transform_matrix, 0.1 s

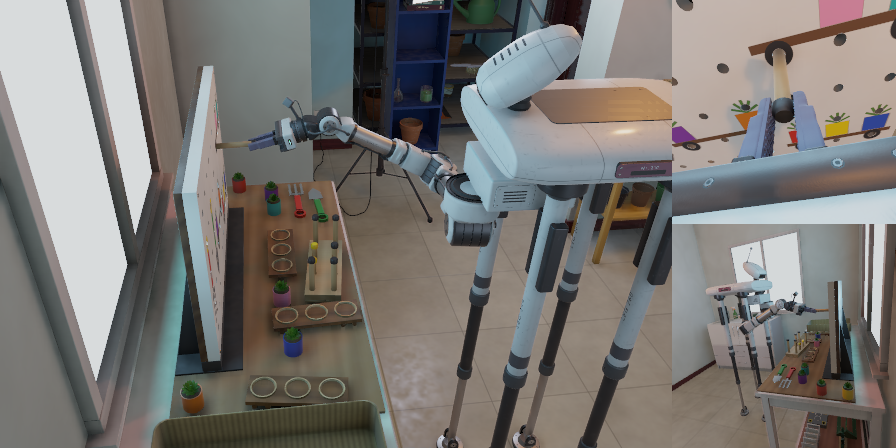R 762 -381 350, 96 2 -26, 2 -100 0, 19. Base. Camera 678 1202 1116, -8 -83 -55, -100 9 0
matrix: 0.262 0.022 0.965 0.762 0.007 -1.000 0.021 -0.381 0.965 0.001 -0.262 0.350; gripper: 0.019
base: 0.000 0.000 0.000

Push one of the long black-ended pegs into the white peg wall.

matrix: 0.262 0.022 0.965 0.783 0.007 -1.000 0.021 -0.378 0.965 0.001 -0.262 0.348; gripper: 0.000
